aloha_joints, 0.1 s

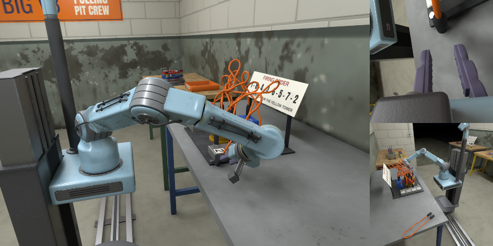R joints 64 65 53 78 -46 114 -127, 487 -230 907, -33 74 -59, 86 -1 -50, 27. Torso joints 489. Base. Camera 195 -924 1297, 21 92 -33, 97 -23 -3
[1.115, 1.142, 0.919, 1.368, -0.802, 1.997, -2.212, 0.38, 0.489, 0.000, 0.000, 0.000]

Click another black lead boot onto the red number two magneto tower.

[1.128, 1.135, 0.934, 1.462, -0.742, 1.849, -2.136, 0.38, 0.489, 0.000, 0.000, 0.000]
